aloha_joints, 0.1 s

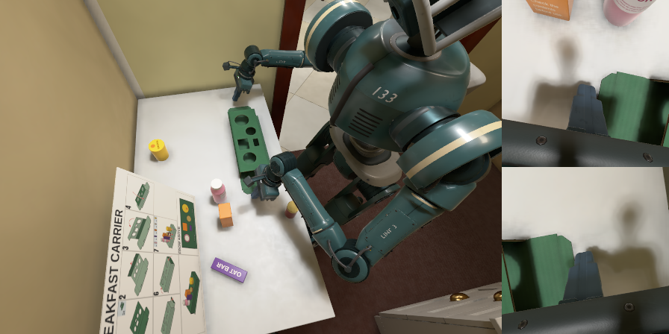R joints -35 31 36 123 -136 79 -1, 284 -463 42, 38 -4 -93, -13 -99 -1, 0. L joints 37 19 -74 113 -159 94 67, 373 7 33, 37 -7 -93, -18 -98 0, 0. Torso joints 436. Base. Camera 511 305 791, -19 -47 -86, -93 36 1
[0.645, 0.331, -1.284, 1.967, -2.769, 1.646, 1.165, 0.00, -0.613, 0.537, 0.626, 2.151, -2.367, 1.384, -0.013, 0.00, 0.436, 0.000, 0.000, 0.000]

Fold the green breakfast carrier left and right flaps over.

[0.646, 0.332, -1.283, 1.967, -2.768, 1.646, 1.162, 0.00, -0.600, 0.521, 0.616, 2.124, -2.403, 1.370, 0.020, 0.00, 0.436, 0.000, 0.000, 0.000]
